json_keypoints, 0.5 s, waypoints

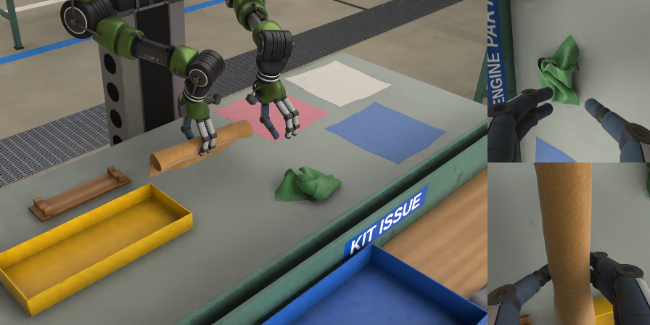R 288 -133 890, 18 -1 -98, 98 -3 18, 22, tips 0 -21 143, 12 18 146, -12 18 146. L 432 31 931, 48 -1 -88, -88 2 -48, 40, tips 0 29 146, 12 -28 147, -12 -28 147. Base. Camera 1316 -1024 1724, -58 60 -54, 71 70 2
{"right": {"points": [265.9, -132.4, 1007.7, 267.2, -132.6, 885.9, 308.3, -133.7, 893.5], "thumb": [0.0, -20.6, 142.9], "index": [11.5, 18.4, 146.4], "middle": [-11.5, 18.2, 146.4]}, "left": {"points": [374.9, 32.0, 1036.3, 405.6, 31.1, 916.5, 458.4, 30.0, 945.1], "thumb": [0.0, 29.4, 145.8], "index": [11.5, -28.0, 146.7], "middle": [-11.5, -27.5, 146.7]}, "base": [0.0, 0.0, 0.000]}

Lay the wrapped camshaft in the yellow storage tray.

{"right": {"points": [283.3, -175.6, 1029.2, 295.1, -176.0, 909.0, 321.8, -176.7, 914.7], "thumb": [0.0, 7.5, 129.2], "index": [11.5, -7.3, 134.7], "middle": [-11.5, -7.4, 134.5]}, "left": {"points": [373.7, 32.8, 1036.3, 405.7, 32.2, 916.8, 458.3, 31.0, 946.0], "thumb": [0.0, 29.4, 145.9], "index": [11.5, -28.1, 146.6], "middle": [-11.5, -27.6, 146.6]}, "base": [0.1, -0.1, 0.000]}
